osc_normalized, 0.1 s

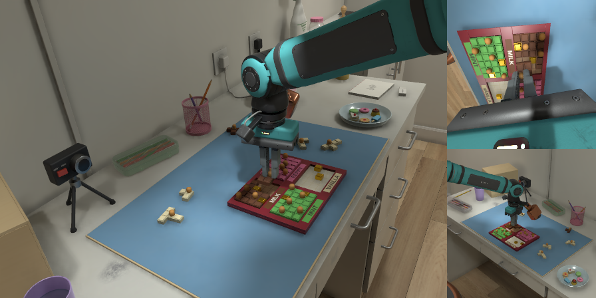R 648 -135 69, 1 0 -100, 97 25 1, 10. Camera 261 430 527, 59 -64 -50, -77 -64 -9

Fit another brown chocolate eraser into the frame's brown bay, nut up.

[-0.002, 0.003, 0.000, 0.003, 0.005, -0.007, 1.00]
